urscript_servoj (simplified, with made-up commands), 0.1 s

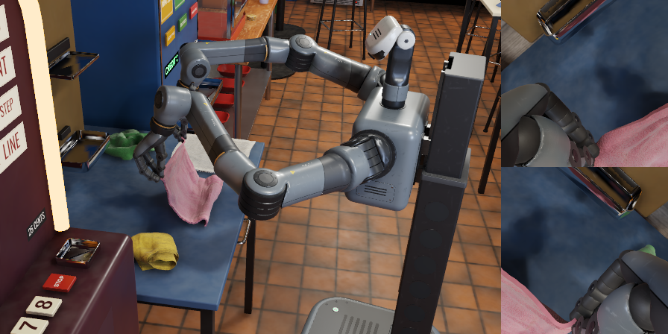R joints 107 26 -92 48 -74 73 -150, 638 74 915, -29 -6 -96, 93 21 -30, 0, tips 16 41 123, 24 51 125, 6 44 123, -13 48 121. L joints 59 74 -41 106 76 -93 55, 592 294 913, -28 -7 -96, -93 -23 29, 0, tips 14 -45 123, 24 -49 124, 6 -53 127, -13 -47 121. Torso joints 472. Base. Camera -99 1521 1705, 29 -83 -48, -94 -35 3
right: servoj([1.8701, 0.4552, -1.6032, 0.8393, -1.2987, 1.2775, -2.6111])
right: rq_move(255)
right: set_thumb([0.016, 0.041, 0.123])
right: set_index([0.024, 0.051, 0.125])
right: set_middle([0.006, 0.044, 0.123])
right: set_ring([-0.013, 0.048, 0.121])
left: servoj([1.0374, 1.2907, -0.7153, 1.8419, 1.3259, -1.6229, 0.9603])
left: rq_move(255)
left: set_thumb([0.014, -0.045, 0.123])
left: set_index([0.024, -0.049, 0.124])
left: set_middle([0.006, -0.053, 0.127])
left: set_ring([-0.013, -0.047, 0.121])
set_torso([0.472])
set_base([0.000, 0.000, 0.0000])

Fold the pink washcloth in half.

right: servoj([1.8290, 0.3211, -1.6068, 0.6038, -1.2779, 1.3005, -2.7250])
right: rq_move(254)
right: set_thumb([0.022, 0.073, 0.107])
right: set_index([0.022, 0.029, 0.114])
right: set_middle([0.006, 0.037, 0.119])
left: servoj([1.0562, 1.2206, -0.7560, 1.7248, 1.2957, -1.6086, 0.9058])
left: set_thumb([0.021, -0.077, 0.106])
left: set_index([0.023, -0.032, 0.115])
left: set_middle([0.006, -0.038, 0.119])
left: set_ring([-0.012, -0.048, 0.121])
set_base([0.000, 0.000, 0.0001])
